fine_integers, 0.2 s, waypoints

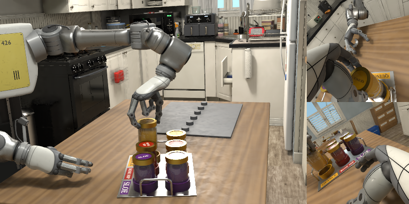R 624 99 44, -12 87 -47, 99 13 0, 76, tips 11 5 133, 25 97 135, 7 97 136, -11 44 71. L 675 316 138, 0 0 -100, 10 100 0, 52, tips 13 -17 134, 26 -85 136, 6 -85 135, -11 -47 60. Base. Camera 1614 -246 484, -82 51 -25, 54 84 -6
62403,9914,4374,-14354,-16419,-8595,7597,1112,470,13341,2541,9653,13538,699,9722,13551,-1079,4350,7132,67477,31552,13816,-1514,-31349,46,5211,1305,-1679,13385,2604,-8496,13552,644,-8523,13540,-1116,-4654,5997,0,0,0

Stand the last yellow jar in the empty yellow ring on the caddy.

62409,9863,4427,-14352,-16414,-8597,7616,1141,526,13323,2583,9641,13540,702,9746,13547,-1077,4358,7063,67441,31421,13305,-1396,-31378,-19,3706,1505,-5680,12186,2325,-6279,13126,628,-6524,12997,-1113,-4598,6021,-1,-2,0
